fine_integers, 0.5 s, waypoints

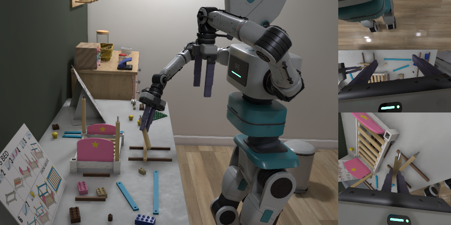R 492 -212 112, 33 48 -81, -84 -24 -49, 15. L 340 152 418, 0 0 -100, 0 100 0, 128. Base. Camera 741 1401 772, -21 -92 -33, -98 20 6
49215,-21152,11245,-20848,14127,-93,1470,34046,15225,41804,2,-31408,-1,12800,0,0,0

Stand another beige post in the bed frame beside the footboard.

53509,-24117,15464,-24519,9747,-5510,0,34049,15224,41800,2,-31406,-4,12800,7,-8,1
